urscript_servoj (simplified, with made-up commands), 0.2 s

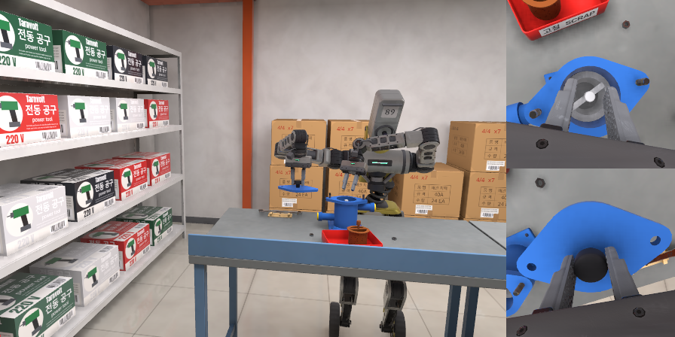R joints 115 67 -94 93 -79 108 -147, 423 -384 1048, 0 0 -100, -12 -99 0, 33. L joints 120 -6 -96 96 88 -72 -98, 383 -161 1029, 47 -22 -86, -41 -91 1, 31. Torso joints 354. Base. Camera 2009 -240 1384, -96 -21 -17, -22 98 1
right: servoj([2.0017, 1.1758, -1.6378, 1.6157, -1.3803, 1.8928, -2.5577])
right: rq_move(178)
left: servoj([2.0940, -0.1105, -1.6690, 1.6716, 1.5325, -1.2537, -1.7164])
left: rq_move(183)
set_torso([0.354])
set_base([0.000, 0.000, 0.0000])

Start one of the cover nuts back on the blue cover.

right: servoj([2.0070, 1.1729, -1.6344, 1.6141, -1.3778, 1.8999, -2.5553])
right: rq_move(255)
left: servoj([2.1150, -0.1429, -1.6711, 1.5876, 1.6101, -1.3752, -1.5614])
set_base([0.000, 0.000, -0.0001])
